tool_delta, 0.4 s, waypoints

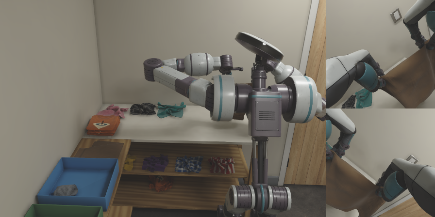R 620 676 1952, 1 97 25, -9 -24 97, 3, tips 22 38 153, 30 59 154, 7 63 156. L 423 680 1955, 2 97 24, -15 24 -96, 0, tips 23 -39 153, 31 -61 154, 5 -59 154. Base. Camera 1815, 0 41 91, 100 0 0

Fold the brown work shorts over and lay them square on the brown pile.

R501504484499500500497t503533488i498480490m500487493 L497495484501499500499t503465487i498521490m502509495 B500500500
